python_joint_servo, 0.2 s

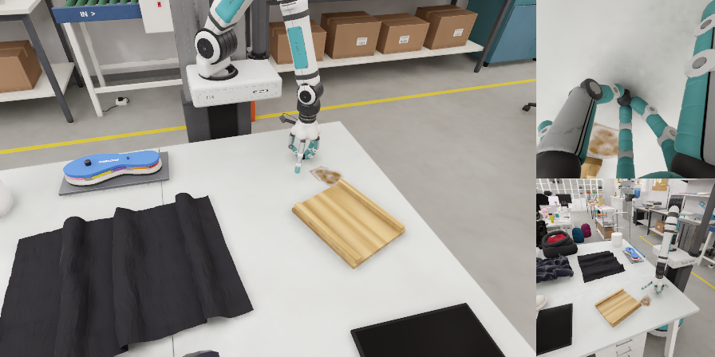R joints -44 30 133 0 18 -32, 325 256 20, 0 0 -100, 24 97 0, 16, tips 0 -17 147, 109 -35 133, 8 12 147, -9 13 147, -108 -35 134. Torso joints 715. Base. Camera 1236 -158 765, -72 22 -66, 28 96 2
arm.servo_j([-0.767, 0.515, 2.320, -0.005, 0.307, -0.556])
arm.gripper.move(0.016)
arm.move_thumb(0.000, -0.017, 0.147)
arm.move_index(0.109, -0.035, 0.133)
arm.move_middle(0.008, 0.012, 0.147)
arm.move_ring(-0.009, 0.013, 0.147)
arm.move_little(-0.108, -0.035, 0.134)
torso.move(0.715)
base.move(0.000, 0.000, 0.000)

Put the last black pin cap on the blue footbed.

arm.servo_j([-0.761, 0.470, 2.331, -0.004, 0.340, -0.563])
arm.gripper.move(0.001)
arm.move_thumb(0.000, -0.014, 0.145)
arm.move_index(0.108, -0.036, 0.133)
arm.move_middle(0.007, 0.009, 0.145)
arm.move_ring(-0.008, 0.011, 0.145)
arm.move_little(-0.108, -0.035, 0.132)
